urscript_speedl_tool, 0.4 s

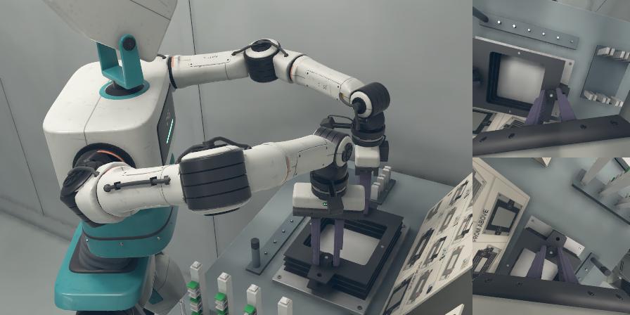R 132 765 816, 0 100 0, -99 0 17, 27. L 236 765 986, 0 100 0, 17 0 99, 27. Base. Camera 828, -3 53 84, 100 6 0

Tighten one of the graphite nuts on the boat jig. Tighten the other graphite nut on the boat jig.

speedl(in_tool([0.000, 0.000, 0.000, 0.00, 0.00, 0.29]), a=5) # right
rq_move(171) # right
speedl(in_tool([0.000, 0.001, 0.000, 0.00, 0.01, 0.30]), a=5) # left
rq_move(171) # left
set_base([0.000, 0.000, 0.000])
